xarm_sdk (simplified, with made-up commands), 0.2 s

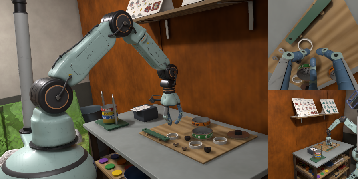R 542 67 80, 0 0 -100, 96 29 0, 22, tips 0 -19 146, 16 10 147, -16 10 146. Base. Camera -178 -878 498, 48 86 -19, 85 -50 -12
arm.set_servo_cartesian([541.9, 66.5, 80.1, 180.0, -0.2, 107.0])
arm.set_gripper_position(129)
arm.move_thumb(0.0, -18.7, 146.4)
arm.move_index(16.1, 9.5, 146.5)
arm.move_middle(-16.3, 9.6, 146.3)
base.move(0.0, 0.0, 0.0)

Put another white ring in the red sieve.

arm.set_servo_cartesian([546.3, 53.8, 57.5, 180.1, -0.1, 105.9])
arm.set_gripper_position(132)
arm.move_thumb(0.0, -18.9, 146.4)
arm.move_index(16.9, 9.1, 146.5)
arm.move_middle(-16.5, 9.8, 146.4)
